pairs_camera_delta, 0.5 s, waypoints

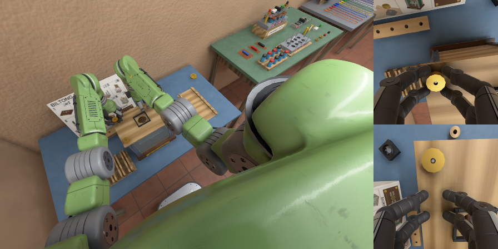R -241 -105 806, 0 47 88, 57 72 -39, 20, tips 19 -18 147, 18 18 147, -18 18 147, -18 -18 146. L -374 -27 761, 0 47 88, 91 -37 20, 16, tips 19 17 147, 18 -15 147, -18 -16 147, -18 16 147. Base. Camera 1673, 0 -47 -88

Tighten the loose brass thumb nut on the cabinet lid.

R: position x=+2 y=+7 z=+9 rotation rx=-0.1 ry=+0.2 rz=-0.1 grip=+9 index index_x=+0 index_y=+8 index_z=+3 middle middle_x=+0 middle_y=+7 middle_z=+3 ring ring_x=+0 ring_y=+0 ring_z=+0 | L: position x=-1 y=-1 z=-1 rotation rx=+0.0 ry=-25.6 rz=-47.7 grip=+5 thumb thumb_x=-1 thumb_y=+2 thumb_z=+0 index index_x=+0 index_y=-3 index_z=+1 middle middle_x=+0 middle_y=-1 middle_z=+0 ring ring_x=+0 ring_y=+2 ring_z=+0 | base forward=+0 left=+0 turn_left=+0.0
